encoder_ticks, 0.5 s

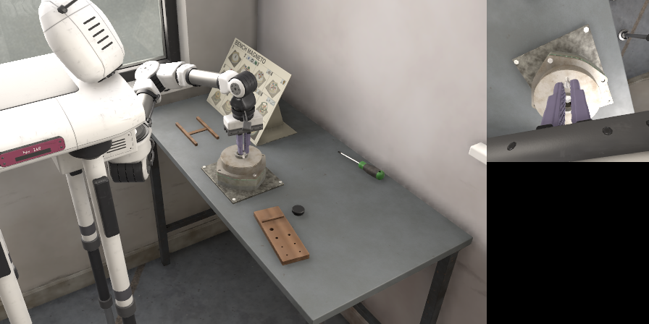R joints -60 103 68 125 66 99 31, 594 -37 152, 0 0 -100, -98 19 0, 9. Torso joints 578. Base. Camera -118 -1211 1065, 42 70 -57, 85 -52 0
1368,3220,2824,3474,2803,3179,2403,9,578,0,0,2048

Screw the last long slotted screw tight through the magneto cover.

1193,3230,2856,3420,2823,3173,2535,0,577,0,0,2048
